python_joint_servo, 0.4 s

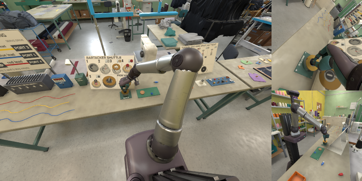R joints 27 38 38 97 21 46 -99, 518 128 77, 5 1 -100, 5 100 2, 0, tips 16 40 124, 18 54 126, 6 45 63, -10 43 56, -22 42 51. Torso joints 655. Camera 17 138 676, 62 -13 -78, -21 -98 0
arm.servo_j([0.465, 0.662, 0.664, 1.701, 0.373, 0.795, -1.720])
arm.gripper.move(0.000)
arm.move_thumb(0.016, 0.040, 0.124)
arm.move_index(0.018, 0.054, 0.126)
arm.move_middle(0.006, 0.045, 0.063)
arm.move_ring(-0.010, 0.043, 0.056)
arm.move_little(-0.022, 0.042, 0.051)
torso.move(0.655)

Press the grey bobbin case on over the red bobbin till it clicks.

arm.servo_j([0.449, 0.668, 0.643, 1.690, 0.384, 0.800, -1.656])
arm.move_thumb(0.020, 0.054, 0.118)
arm.move_index(0.019, 0.039, 0.120)
